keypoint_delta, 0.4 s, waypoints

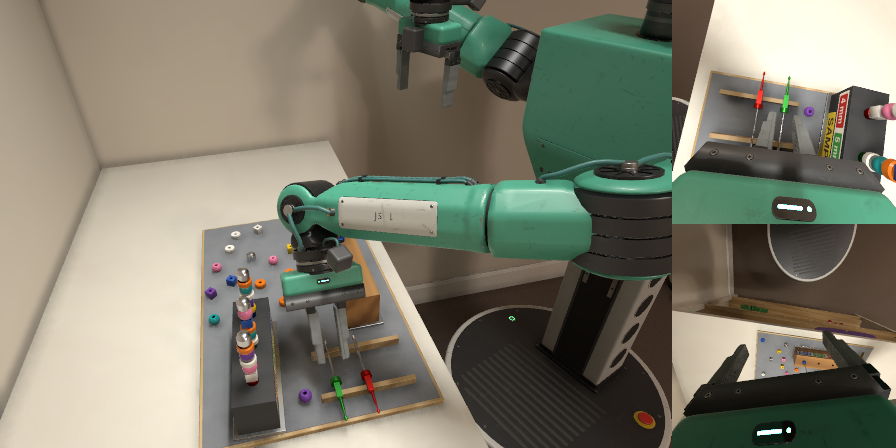R 153 287 831, 0 100 -1, 53 -1 -84, 110. L -21 522 432, 12 85 -51, -97 0 -22, 23. Camera 587, -2 57 82, 100 3 0

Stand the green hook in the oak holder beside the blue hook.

R500500500 L501537500498500499498501499
